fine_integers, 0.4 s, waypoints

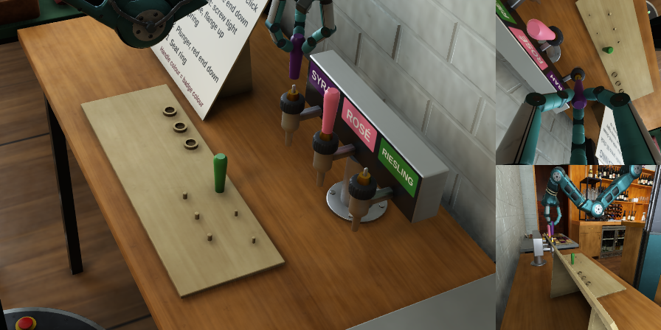R 475 308 292, -1 0 -100, -96 29 1, 18, tips 0 -16 151, 15 9 151, -15 9 151. Base. Camera 709 -799 1010, -20 72 -66, 95 30 4
47484,30792,29194,18697,-25162,-51,1774,0,-1603,15110,1536,887,15120,-1537,887,15132,0,0,0

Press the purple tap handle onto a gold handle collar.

47525,30777,28872,18733,-25212,-92,332,0,681,13763,-1399,-776,12958,1401,-877,12966,1,0,0
